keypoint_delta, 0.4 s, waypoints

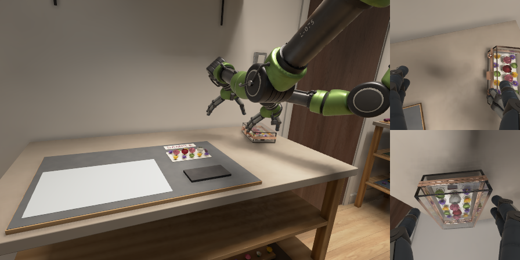R 332 276 1028, -4 85 53, -100 0 -8, 126, tips 0 -72 145, 12 71 147, -12 71 147. L 156 213 1049, -4 89 46, 100 0 8, 126, tips 0 86 139, 12 -85 140, -12 -85 140. Base. Camera 337, 1 28 96, 100 -4 0

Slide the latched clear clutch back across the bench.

R506433434498484522498484522t500501500i500500500m500500500 L500501499500499501500499501t500500500i500500500m500501500 B500500500
